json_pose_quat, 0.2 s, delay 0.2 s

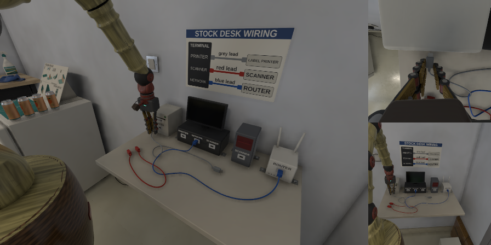R 531 241 53, 7 3 -100, 54 -84 1, 17. Base. Camera 312 -476 483, 43 77 -47, 87 -49 1
{"arm": {"position": [0.531, 0.241, 0.053], "rotation": [0.006, -0.959, -0.279, -0.040], "gripper": 0.017}, "base": [0.000, 0.000, 0.000]}

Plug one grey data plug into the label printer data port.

{"arm": {"position": [0.548, 0.250, 0.055], "gripper": 0.010}}
